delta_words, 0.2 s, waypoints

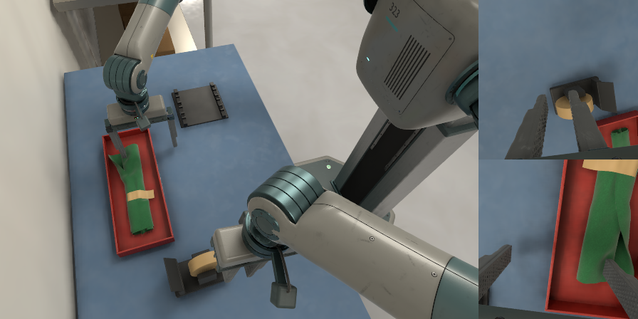R -214 725 506, 0 100 0, -95 0 -30, 128. L 27 580 141, -17 99 -5, -95 -17 -27, 30. Base. Camera 756, 4 84 55, 100 -5 0

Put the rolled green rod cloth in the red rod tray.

R left 2 up 10 away 5
